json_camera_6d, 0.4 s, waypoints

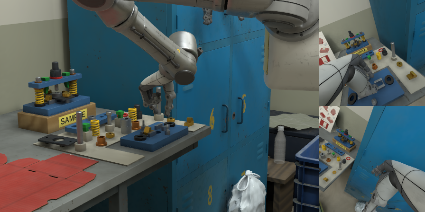R 211 -289 1754, 8 99 11, -84 1 54, 104, tips 9 -10 133, 25 112 135, 7 113 135, -11 113 131. L 5 13 1523, 14 88 45, 84 14 -53, 12, tips 15 -31 134, 17 -71 135, 7 -47 72, -11 -44 65. Camera 466, -1 -97 -25
{"right": {"position": [0.211, -0.289, 1.754], "rotation": [-0.533, 0.134, -0.835, -0.842, 0.014, 0.540], "gripper": 0.104, "thumb": [0.009, -0.010, 0.133], "index": [0.025, 0.112, 0.135], "middle": [0.007, 0.113, 0.135], "ring": [-0.011, 0.113, 0.131]}, "left": {"position": [0.005, 0.013, 1.523], "rotation": [0.532, -0.450, 0.717, 0.835, 0.139, -0.532], "gripper": 0.012, "thumb": [0.015, -0.031, 0.134], "index": [0.017, -0.071, 0.135], "middle": [0.007, -0.047, 0.072], "ring": [-0.011, -0.044, 0.065]}}

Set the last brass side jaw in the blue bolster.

{"right": {"position": [0.211, -0.289, 1.754], "rotation": [-0.533, 0.133, -0.836, -0.842, 0.014, 0.539], "gripper": 0.104, "thumb": [0.009, -0.010, 0.133], "index": [0.025, 0.112, 0.135], "middle": [0.007, 0.113, 0.135], "ring": [-0.011, 0.113, 0.131]}, "left": {"position": [0.093, 0.012, 1.637], "rotation": [0.607, -0.201, 0.769, 0.795, 0.141, -0.590], "gripper": 0.012, "thumb": [0.015, -0.030, 0.134], "index": [0.016, -0.072, 0.135], "middle": [0.006, -0.047, 0.078], "ring": [-0.011, -0.043, 0.071]}}
